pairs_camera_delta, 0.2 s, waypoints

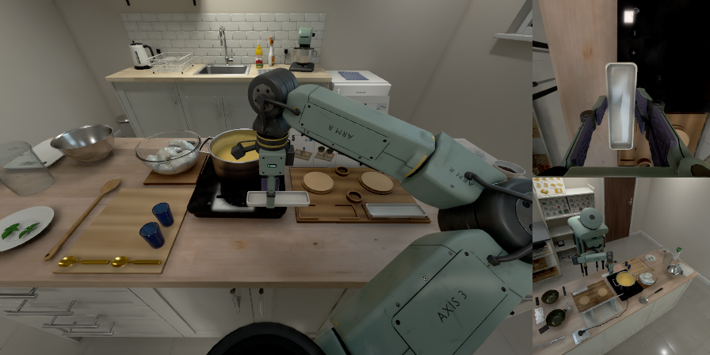R 11 41 493, -1 76 65, 0 -65 76, 44. Base. Head 0 40. Camera 458, 0 -76 -64

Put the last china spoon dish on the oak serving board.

position x=+59 y=-1 z=+10 rotation rx=+0.0 ry=+0.3 rz=-0.3 grip=-9 | base forward=+0 left=+0 turn_left=+0.0
